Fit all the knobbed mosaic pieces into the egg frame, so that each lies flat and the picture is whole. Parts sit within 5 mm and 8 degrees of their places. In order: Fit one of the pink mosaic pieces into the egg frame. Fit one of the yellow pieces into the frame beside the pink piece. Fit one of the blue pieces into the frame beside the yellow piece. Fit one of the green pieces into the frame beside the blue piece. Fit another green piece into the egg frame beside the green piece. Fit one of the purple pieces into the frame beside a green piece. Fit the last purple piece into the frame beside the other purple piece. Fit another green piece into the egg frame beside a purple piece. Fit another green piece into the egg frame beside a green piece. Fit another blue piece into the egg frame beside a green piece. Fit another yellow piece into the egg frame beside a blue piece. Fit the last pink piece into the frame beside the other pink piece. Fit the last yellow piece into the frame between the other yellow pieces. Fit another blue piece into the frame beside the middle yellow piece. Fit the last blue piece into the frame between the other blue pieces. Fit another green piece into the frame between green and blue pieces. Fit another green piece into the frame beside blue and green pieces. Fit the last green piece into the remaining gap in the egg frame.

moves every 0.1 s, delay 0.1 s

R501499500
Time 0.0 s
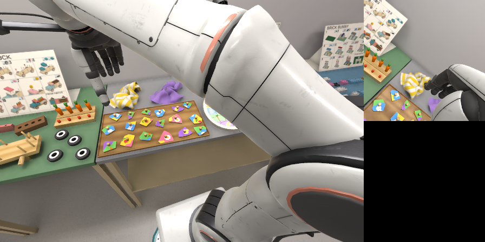C547 R438571353500600499467501594136t521485675i530648677m506649678r482650673l460647646e536532266

B498500496
B494500484
B489499469
B484499455
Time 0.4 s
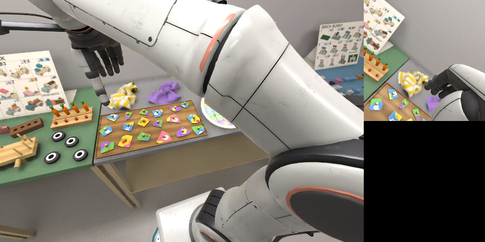C547 R438571353501600499467501594136t521485675i530648677m506649678r482650673l460647646e536532266

B480499444
B476499436
B474499430
B474499429
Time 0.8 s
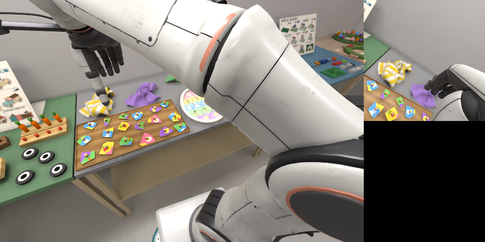C547 R438571353501600499467501594136t521485675i530648677m506649678r482650673l460647646e536532267

B476499433
B478499439
B482499448
B486499461
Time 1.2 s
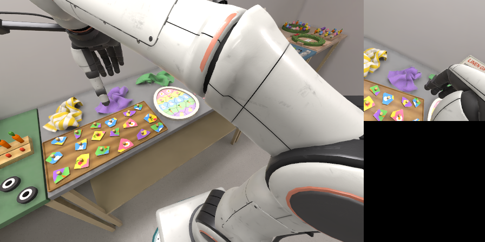C547 R438571353500600499467501594136t521484675i530648677m506649678r482650673l460647646e536532267

B492500476
hold
hold
hold
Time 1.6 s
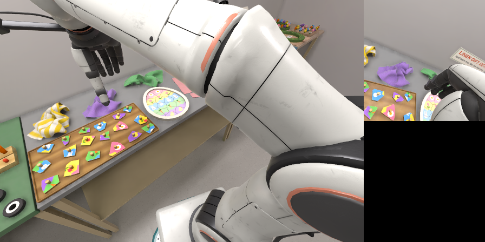C547 R438571353500600499467501594136t521484675i530648677m506649678r482650673l460647646e536532266

hold
hold
Ri499500500m500497500
Ri497500500m500473498r500485502l500497502
Ri494500500m501438479r501441491l502469509
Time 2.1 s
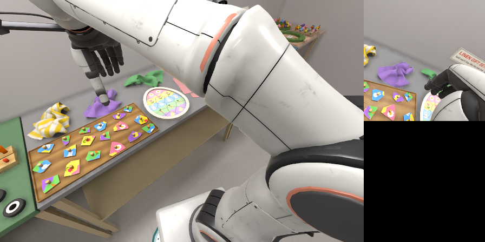C547 R438571353500600499467501594136t521485675i529648677m506642678r482647673l460647646e536532266

Ri493500499m502423446r502416458l509424494
Rm503444439r503429424l511413455
Rm502476456r501467433l506445432
Rm501495483r501493469l502484451
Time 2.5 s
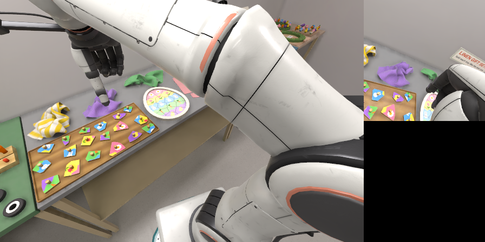C547 R438571353500600499467501595098t521484675i522643678m508563616r485557604l470553608e536532267

Rm500498491r501500497l501501481
Ri500501500m500500493r501501497l501501494
Rt500506501i500496500m500500495l501501495
Rt500511501i500490500l500501496
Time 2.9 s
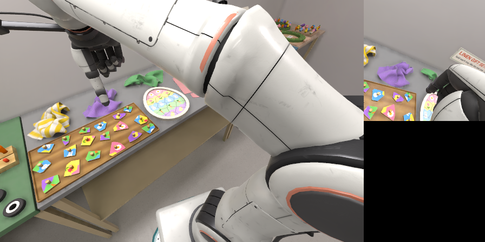C547 R438571353500600499467501594095t522486676i522642678m509562606r486557596l470555586e536532267

R500501501500502500500t500513501i500488500r500500498
R499502502501503501500t500513500i500489499
R498504503501504501500t499512500i499488500
R498506504501506500500t499513500i499488500
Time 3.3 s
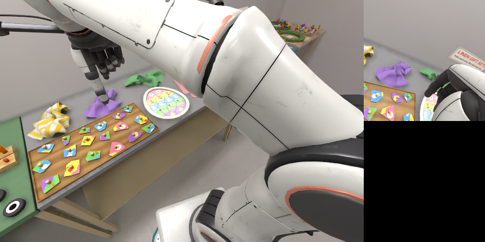C547 R437572354500600500471500596070t521503676i522626678m509562606r486557594l470555585e536532267

R497509506502508500500t500513500i500487500
R495512507502509501500t500512500i500488500
R495514507502510501500t500511500i500488500
R496515507502510500500t500510500i500488500
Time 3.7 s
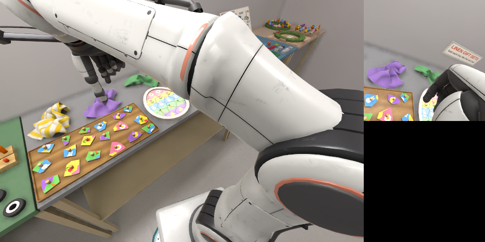C547 R435577357499600503485497599047t521518677i521610678m509562606r486557594l470555585e533532269

R496516506501509500500t500510500i500488500
R495516506501509500500t500510500i500488500
R495518507502509500500t500510500i500488500
R495518508502510500500t500510500i500488500
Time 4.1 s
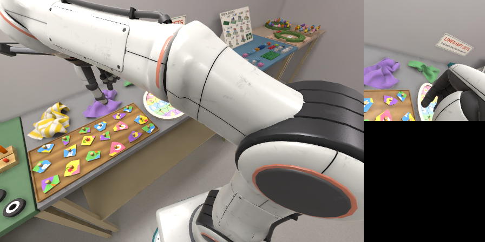C547 R433584360500600505499495600028t521530677i522596678m509562605r486557594l470555585e529532272

R495519507501510500500t501511500i500495500
R495519507500509500500t500511500i500494500
R496519507500509500500t500507500i500499500
R496519507500509500500t500507498i501488497m500500498r500500498l500500498
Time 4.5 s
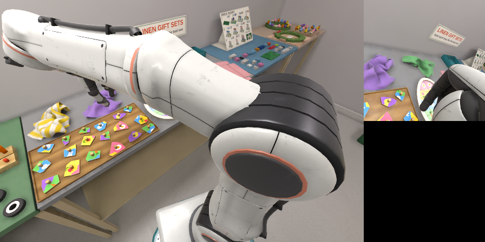C547 R430593363501600506514494599011t521542677i522588678m509562606r486557594l470555585e522532276

R496520507500509500500t500501500i500498500m501500500r500500499l501500500
R496521508500510500500t500502499i500498499m500500501
R496522508500510500500t501512497i502490497m500500498r500500498l501501498
R495522507500509500500t500500501i500502501m499500500r500500501l500500501
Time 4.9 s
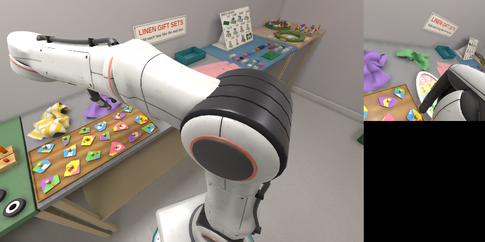C547 R428603366501600505528495596003t522547675i523582677m509562605r486557593l470556584e514534280

R496522507500509500500t500501500i500499500r500500501l500500501
R496522507501509500500t501508498i501493498m500500497r500501498l500500498
R496522507501509500500t500498501i499505501m500500501r500500501l500500501
R496520506500508500500r500500501l500500501
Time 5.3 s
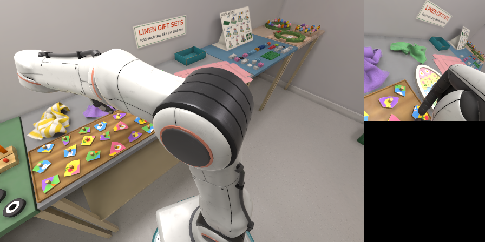C547 R426612369502600506540494592000t522553674i524576675m509562603r486557592l470556583e508535283

R497516505500507500500
R499511504500505500500
R500507502500503500500
R500503501
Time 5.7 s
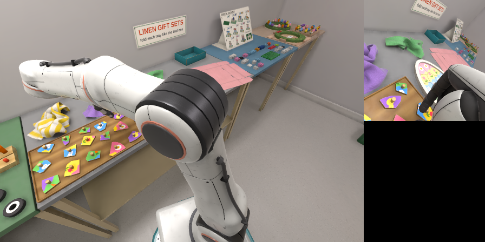C547 R425619371503600505549494587007t522546677i522586678m509562606r486557594l469556585e501538287

R500500500
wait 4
R502499499
R503498499
hold
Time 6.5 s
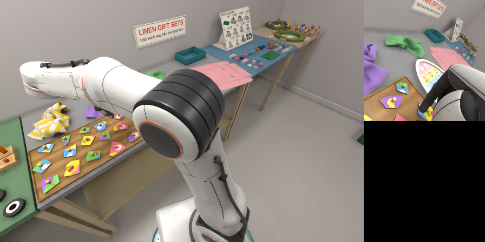C547 R425619371503600505548494587007t522546677i522586678m509562606r486557594l469556585e501538287

hold
R501500500
R501504500
R500508500
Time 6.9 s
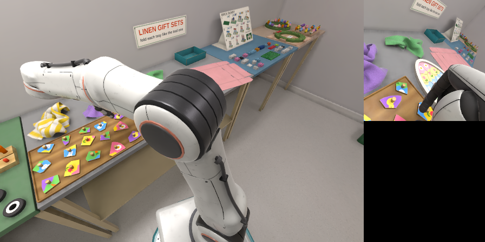C547 R425620371503600505548494587007t522546677i522586678m509562606r486557594l469556585e501538287

R500514500
R499518500
R499521500
R499520499
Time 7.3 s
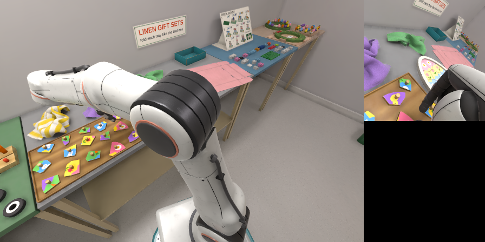C547 R424627371503600505548494587007t522546677i522586678m509562606r486557594l469556585e499539288

R500516499
R500511500
R501505500
hold
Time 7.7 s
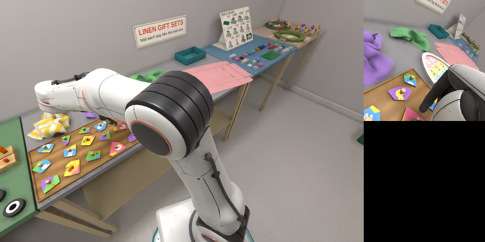C547 R424633371503600505549494587007t522546677i522586678m509562606r486557594l469556585e497540289

hold
hold
R501502499
R501505499
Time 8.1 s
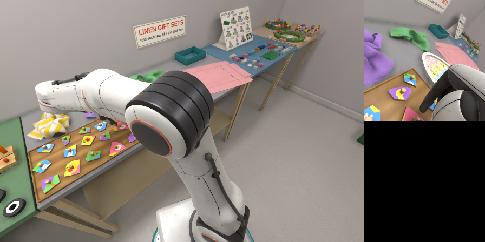C547 R424633371503600505549494587007t522546677i522586678m509562606r486557594l469556585e497540289

R501509499
R501510500t500504500i500497500
R501509500t500506500i500495500
R501505500t500506500i500495500
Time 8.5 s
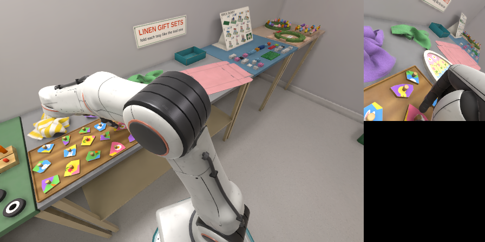C547 R424638371503600505549494587003t522549677i522584678m509562606r486557594l469556585e496540290

R501502499t500506500i501495500
Rt500501500i500499500
Rt500504498i501495498m500500498r500500499l501500499
Rt500507497i501491497m500499495r500500496l501500496
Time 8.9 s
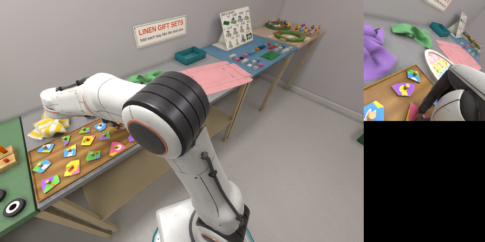C547 R424638371503600505549494587000t522551677i523582679m509562606r486557594l470556585e496540290

Rt501510496i502490496
R501498500t501510497i501491497m500500495r500500496l501501496
R501493500t501510497m500500495r500500496l501501496
R502487500r500500496
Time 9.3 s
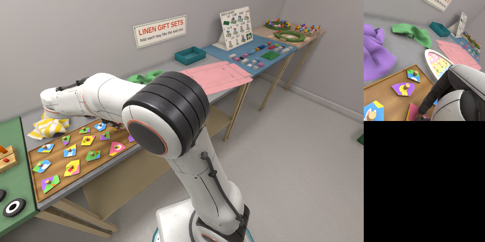C547 R424637371503600505549494587000t522552676i523580678m509562599r486557589l470556580e496540290

R502479501500499500500m500500496r500501496l500501497
R504476504500496500500m500500496r500501496l500501497
R507477511500490500500
R510483517500483500500m500500496r499501496l500501497
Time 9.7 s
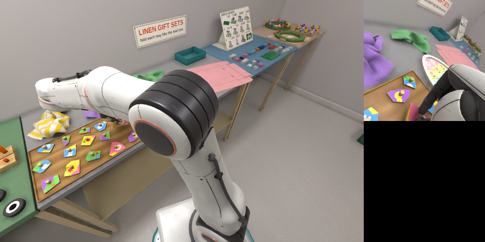C547 R425629374503600505542494591000t522552676i523580678m509562595r486558584l470558576e501538288

R513491524500476500500m500500496l500501497
R515497528500472501500
R517499531501470501500m500501497r500502498l500501498
R516499529501471501500
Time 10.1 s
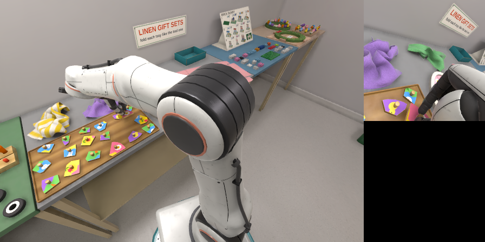C547 R430627386501600505503495600000t522552676i523580678m509563591r486559581l469559573e511535286

R515499527501472501500
R514499526501475501500m500501499r499502499
R513498524501478501500
R511498520501481502500
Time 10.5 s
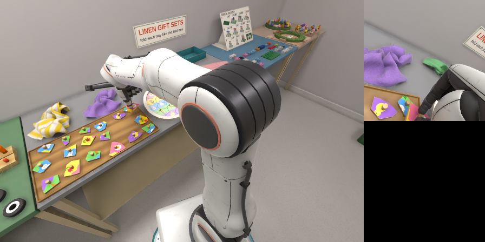C547 R435627397499600505465496593000t522552676i523580678m509564589r485561579l469559572e516534288

R510498517501483502500
R510499517501484501500
R509500517500485501500
R509500516500485501500
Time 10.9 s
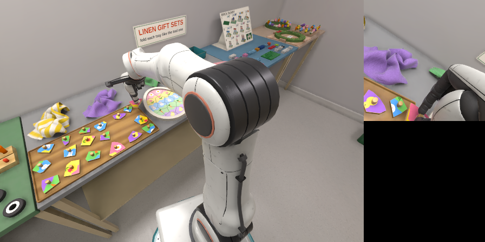C547 R439627405497600504443495582000t522552676i523580678m509564589r485561579l469559572e516535293

R510499517500484501500
R510499517500483501500
R510499520500481501500
R511499522500478501500
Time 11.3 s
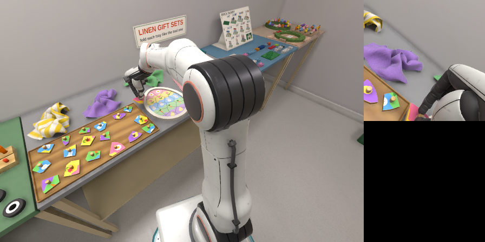C547 R442626413496600504423494564000t522552676i523580678m509564589r485561579l469559572e515538302

R513500525500476500500
R514500528500474500500
R514500528499473501500
R514500527499474501500
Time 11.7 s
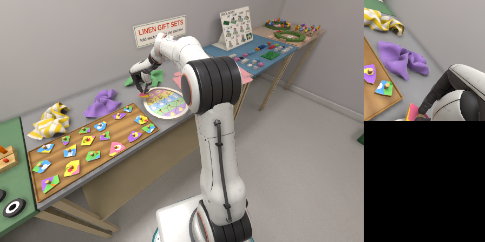C547 R447626425495600502405494530000t522552676i523580678m509564589r485561579l469559572e514548320

R513503523500477500500
R510507518500481500500
R507511512499488500500
R504514506499494500500
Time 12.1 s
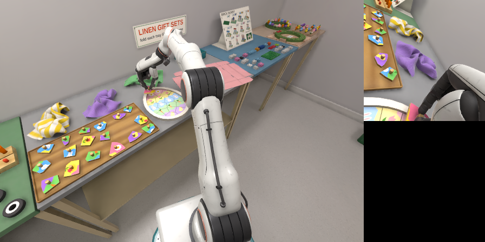C547 R451629433494600500400494502000t522552676i523580678m509564589r485561579l469559572e513562336

R502513502
R501510500
R501505499
hold
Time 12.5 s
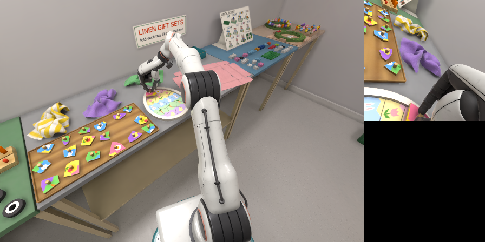C547 R452634434494600500400494500000t522552676i523580678m509564589r485561579l469559572e513565338

hold
R501500498
R502501498
R502501498500501500500
hold
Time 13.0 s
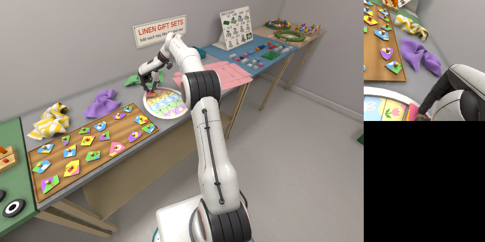C547 R452634433494600500400494500000t522552676i523580678m509564589r485561579l469559572e513564338

R501501499
R501503499
R500504499
R500503499
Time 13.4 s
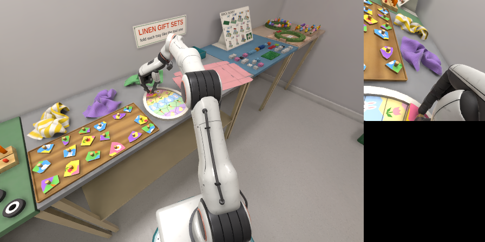C547 R452636433494600500400494501000t522552676i523580678m509564589r485561579l469559572e513564338

R499502499
R499502499
hold
hold
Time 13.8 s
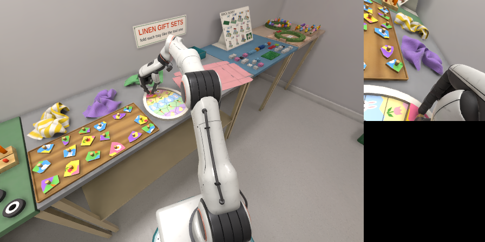C547 R452637433494600500400494501000t521552676i523580678m509564589r485561579l469559572e513564338

hold
Rt502510497
hold
hold
hold
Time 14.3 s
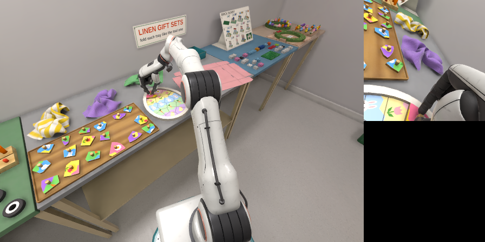C547 R452637433494600500400494501000t522552676i523580678m509564589r485561579l469559572e513564338

R500499499t501505499i501496499
R500500499t499500500i500499500
Rt500499500i500501500
Rt500499500i499502500
Rt500498500i499503500
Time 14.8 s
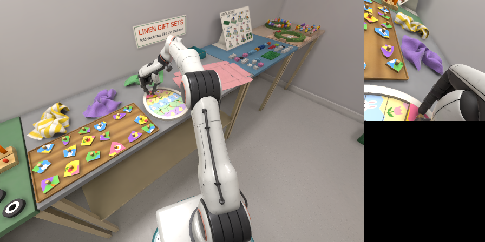C547 R452637433494600500400494501002t521550677i523582678m509564589r485561579l469559572e513564338

Rt500498500i499503500
Rt501497500i500503500
R501498499t501499500m500500501r500500501l500500501
R501495499t500499500i500502500m500501505r500499502l500499502
R500490499m500498509r501497508l501497508
R500485498m500498511r501498505l501495507
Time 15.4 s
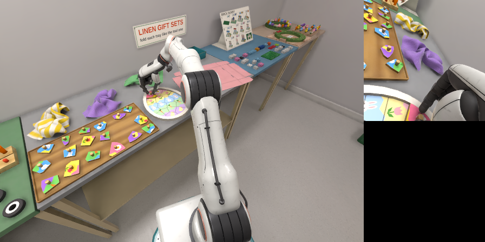C547 R452636433494600500400494501007t522547677i522586678m509564592r485560581l468559573e513564338

R499483496500502500500i500501500m500499506r501498509l501498507
R494484490500505500500t500499500m500500503r500499507l500501504
R488488482500508500500m500500503r499499507l501501504
R481493472500513500500r499500503
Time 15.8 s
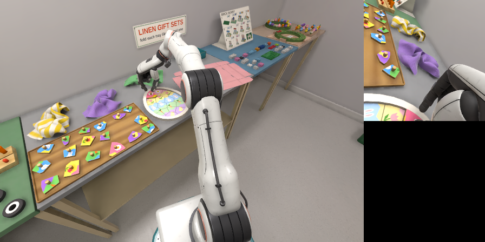C547 R450630430494600500400494506007t522547677i523587678m509563600r486558592l469556582e513558332

R475497465501517500500m499500503r500500501
R471498460501519500500m499500503l501499501
R471499458501521500500
R471499459501521500500
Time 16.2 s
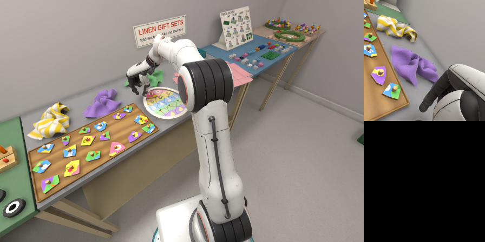C547 R439629415494600501405494532007t521546677i523587678m509562605r486557594l470556584e512543311

R472498460500519500500
R475498465500517501500
R477498468501515501500
R480498472501514500500
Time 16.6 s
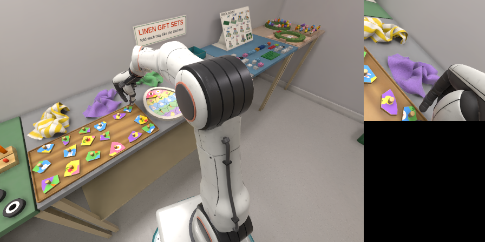C547 R427629399495600503418494558007t522546677i523587678m508562605r486557594l470555584e513537296

R481498474500513500500
R483499475499512500500
R484499476499511500500
R484499477500511500500
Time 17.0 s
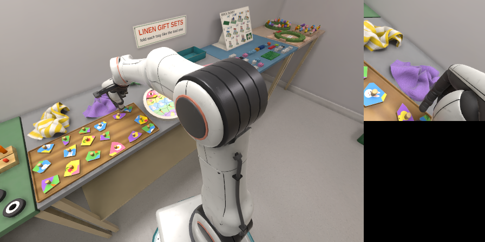C547 R419629388496600504431494572007t522546677i523587678m508562605r486557594l470555584e513535289

R484499478500511500500
R482499475500513500500
R481499473500514500500
R478499469500515500500
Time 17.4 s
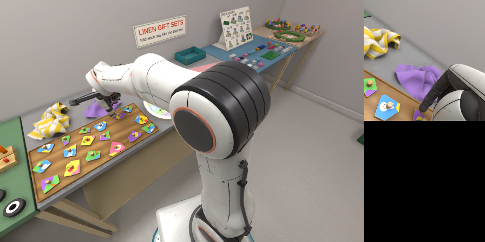C547 R411629377497600505445494583007t522546677i523587678m508562605r486557594l470555584e512535285

R475499466500517500500
R472500461500520500500
R471501460500521500500
R473504463499519500500
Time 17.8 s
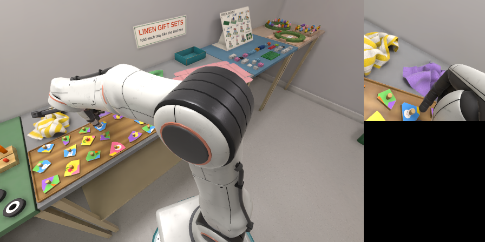C547 R400629362498600506470493595007t522546677i523587678m508562605r486557594l470555584e504536283

R478507470499515500500
R487508481499509500500
R494507490499505500500
R499504496
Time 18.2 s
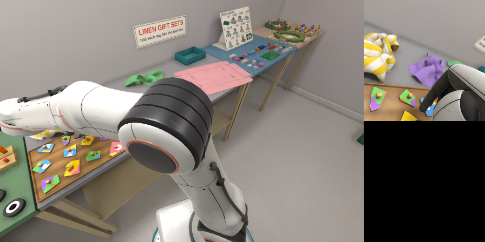C547 R392632351499600507489493599007t522546677i523587678m508562605r486557594l470555584e496539283

hold
hold
hold
hold
hold
